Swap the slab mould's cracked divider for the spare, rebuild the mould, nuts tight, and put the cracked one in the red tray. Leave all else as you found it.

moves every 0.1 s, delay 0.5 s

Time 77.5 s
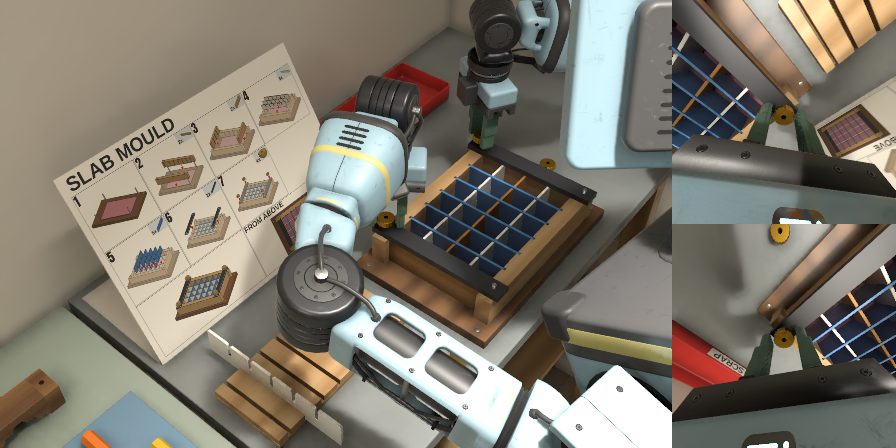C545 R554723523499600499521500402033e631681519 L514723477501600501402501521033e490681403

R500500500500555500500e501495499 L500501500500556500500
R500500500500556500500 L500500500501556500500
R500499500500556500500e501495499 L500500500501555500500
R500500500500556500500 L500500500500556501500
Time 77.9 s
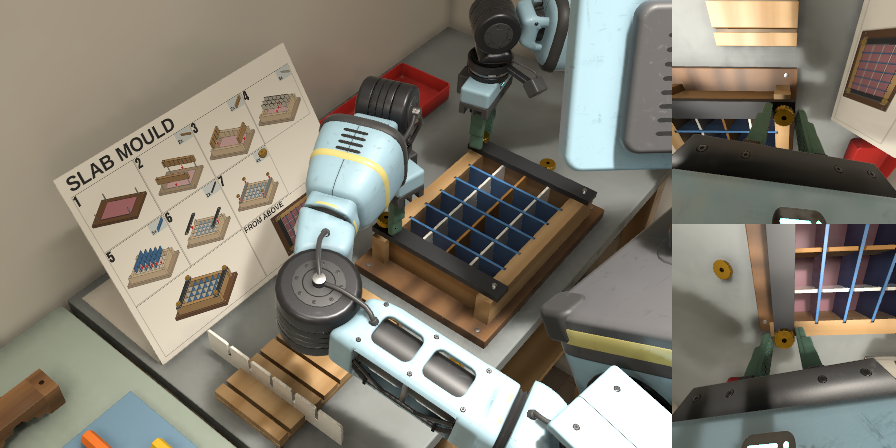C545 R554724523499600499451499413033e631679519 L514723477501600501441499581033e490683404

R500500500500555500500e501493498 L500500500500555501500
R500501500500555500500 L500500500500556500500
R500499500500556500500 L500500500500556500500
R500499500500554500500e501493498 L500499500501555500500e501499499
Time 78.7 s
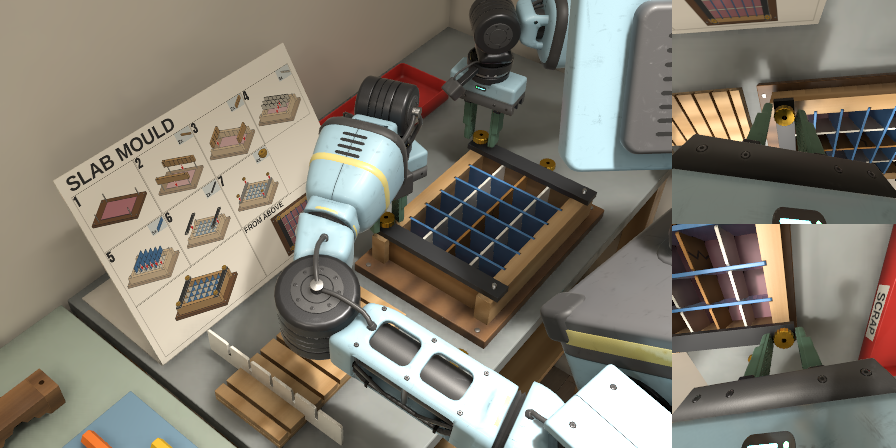C545 R554724523499600499424500564033e632675518 L513723477501600501590499543033e490686405

hold
R500500500500500500467 L500500500500499500467
hold
L500500500500500500500
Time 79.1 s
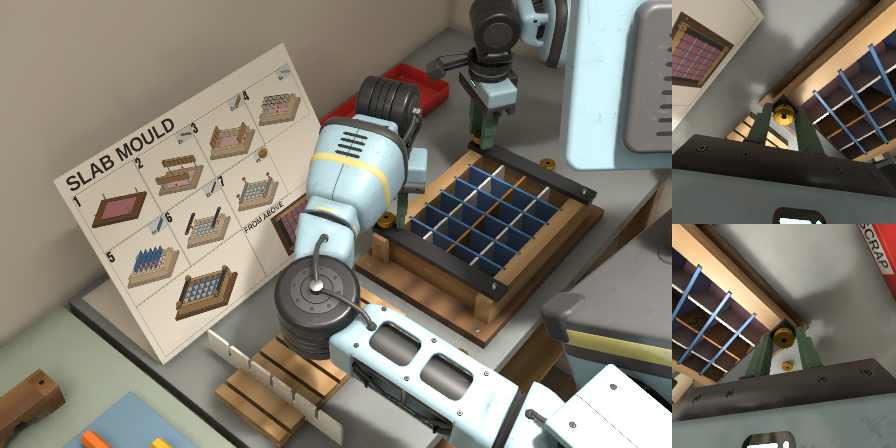C545 R554723523499600499471501596033e632673517 L514723477500600501599500486033e490686405

hold
R500500500500497500500 L500500500500497500500
R500500500500484500500 L500500500500484500500
R500500500500469500500 L500500500500470500500
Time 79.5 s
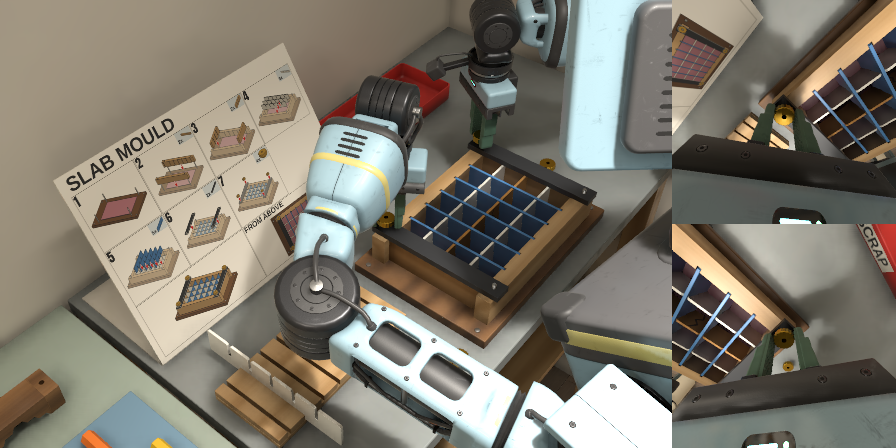C545 R554724523499600499472501596026e632673517 L514723477501600501599500486026e490686405

R500500500500457500500e500503501 L500500500500457500500
R500500500500449500500 L500500500500449499500
R500500500500445500500 L500500500500445499500
R500500500500444500500e500504501 L500500500499444499500
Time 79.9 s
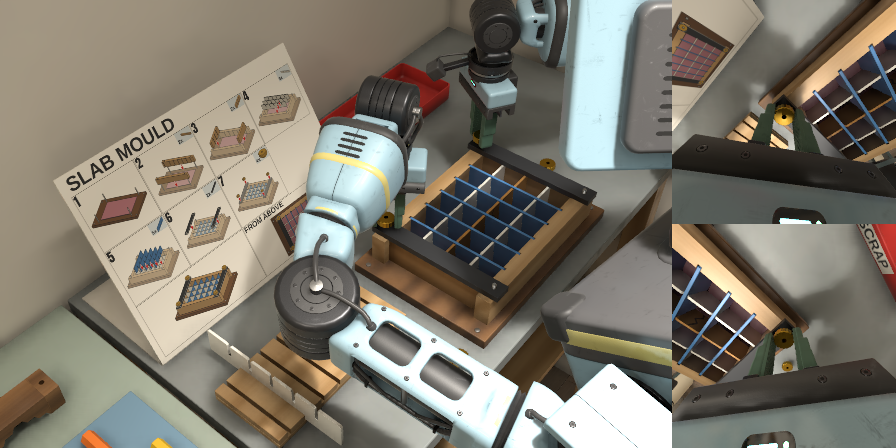C545 R554724523499600499470501595026e632673517 L514723477501600501599500487026e490686405

R500500500500444500500 L500500500499444499500
R500500500500444500500 L500500500500444499500
R500500500500445500500e500504501 L499500500500444500500e500494498
R500500500500445500500 L499500500499445500500
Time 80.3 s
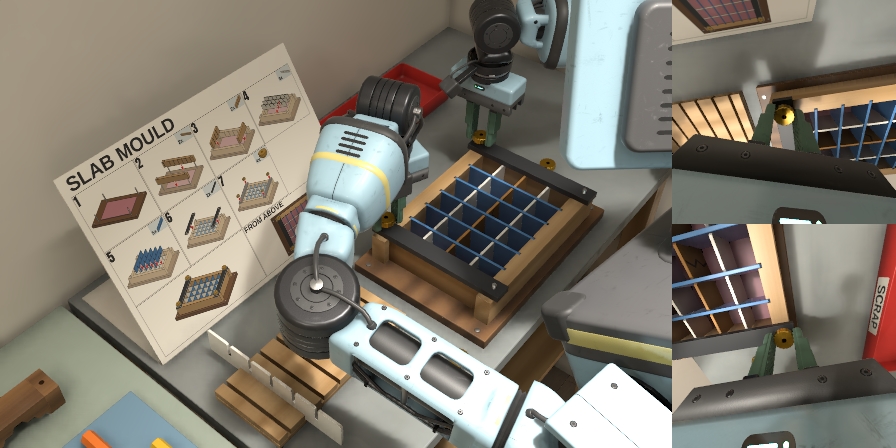C545 R554723523499600499416500554026e632675518 L514723477500600502584499554026e490686404

R500500500500444500500 L499500500500444499500
R500500500499444500500e500504501 L499500500500444499500
R500500500499445500500 L499500499499445499500
R500500500500444500500 L499500499499444500500
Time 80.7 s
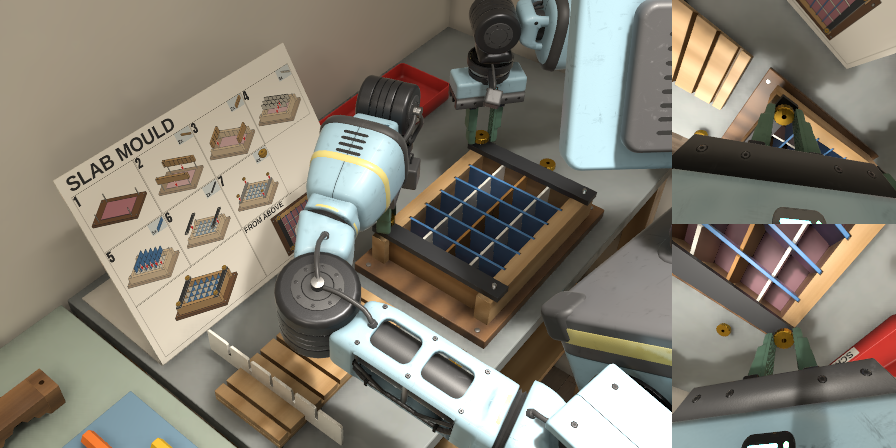C545 R554723523499600499403499474026e631677518 L514723477501600501517499599026e490685404

R500500500500444500500e500502500 L500500499499444500500
R500500500499444500500 L500500499499444499500e501495500
R500500500500444500500 L500500499499443499500
R500500500500444500500 L500500499499444499500
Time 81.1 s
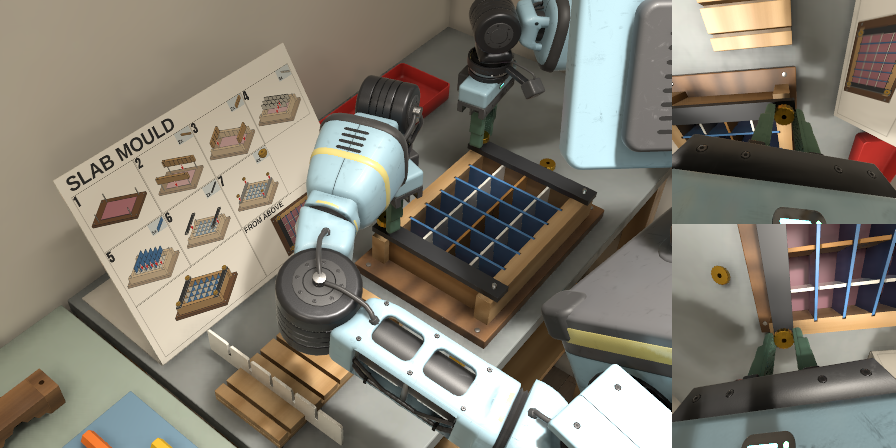C545 R554723523499600499453499412026e631679519 L514723477501600502439499579026e490683404

R500500500499444500500e499502500 L500500499499444499500
R500499500500444500500 L500499499499444499500
R500499500500444500500 L500499499500444499500e500494498
R500499500500445500500 L500499499500445499500
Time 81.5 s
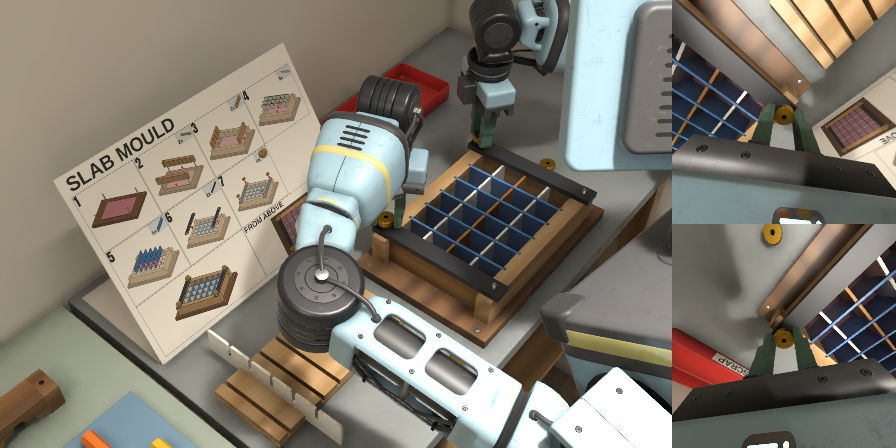C545 R554723523499600499534500406026e631680519 L514723477500600502400500508026e490682404

R500499500500445500500 L500499499500445499500
R500498500500444500500 L500498499500444499500
R500498500500444500500e499501500 L500498499500444499500e501492498
R500499499500445500500 L500499500499446499500
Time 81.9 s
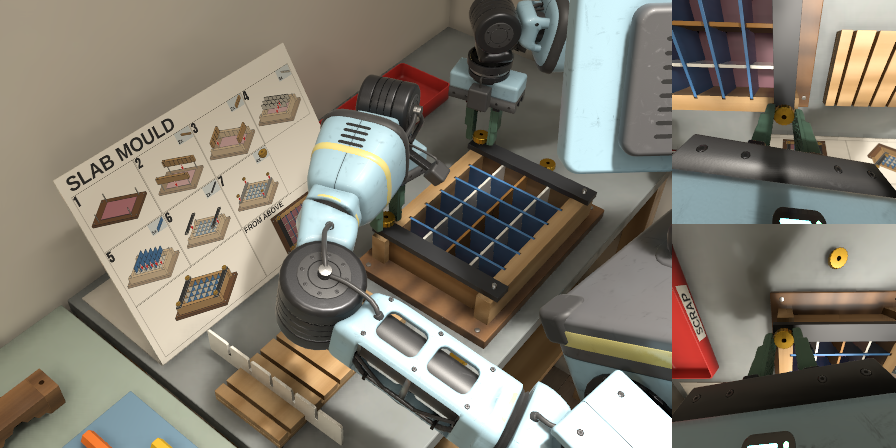C545 R554723523499600499593501462026e631682519 L514723477500600501427501432026e491680403

R500499499500452500500 L500499500499452500500
R500500500500462500500 L501499500500461500500
R500500500500478500500 L500499500500478500500
R500500500499492500500 L500499500500492500500
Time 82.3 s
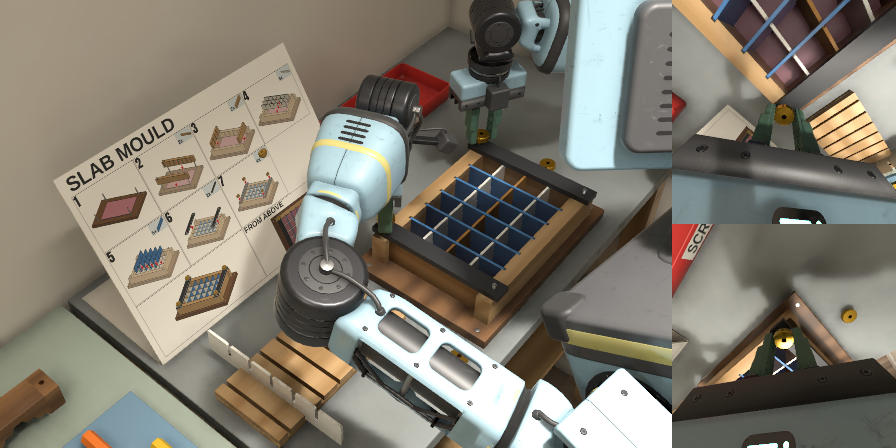C545 R554723523499600499591501542026e631683519 L514723477501600502501502400026e491677403

L500500500
R500500500500500500500
hold
R500498500 L500498500
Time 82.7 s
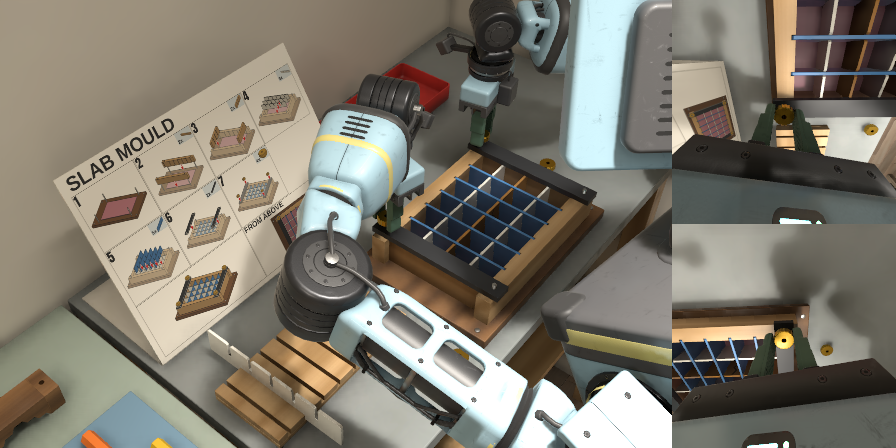C545 R554723523499600500547501588026e630684519 L514722477500600501561501421026e491675402

R500495500 L500495500
R500492500e500492499 L500492500e501497500
R501490501500501500500 L499489500500501500500e502493499
R504488504500508500500 L496489500500504500500
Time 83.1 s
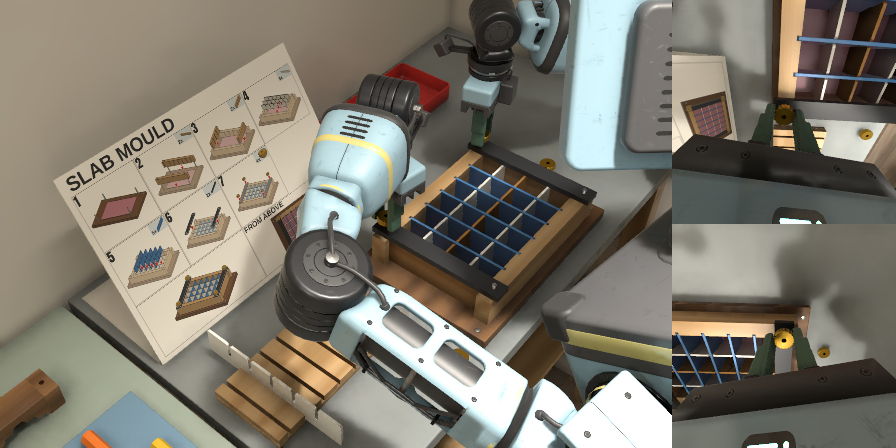C545 R554723523499600499544502590026e630685519 L514722477500600501564501423026e491674402

R509490508500517500500 L491490499500508500500
R514493514500526500500 L482494499500514500500
R517498518500532500500 L475498499500519500500
R518500520500535500500e515498504 L472501498500522500500
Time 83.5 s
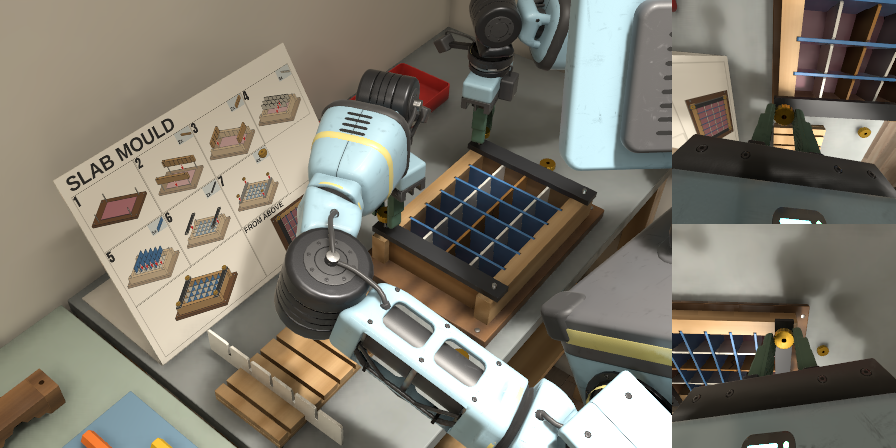C545 R554720523499600499544501590026e630683519 L514720477500600501563501423026e492674402

R518501520500535499500e516499503 L472501499500523500500
R519500519500535499500e515500503 L473503499500523500500
R519502519500536500500e516499503 L475507499500524501500
R515508516500536500500 L483517499500523501500
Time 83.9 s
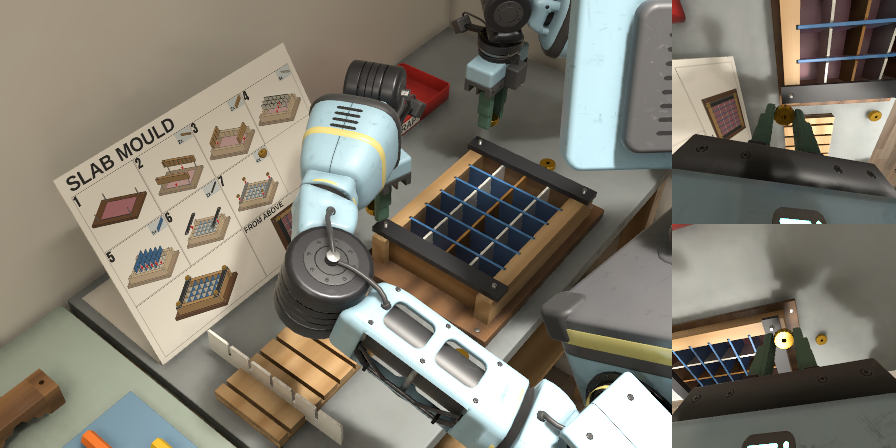C545 R559717528499600499569502573026e633681520 L508717477501600501550501413026e492672401

R510516512500536500500 L491526499501521500500
R505526506500534499500 L496531500501520500500
R502533501500533499500 L499531500500518500500
R500535500501532500500 L501529500500515500500
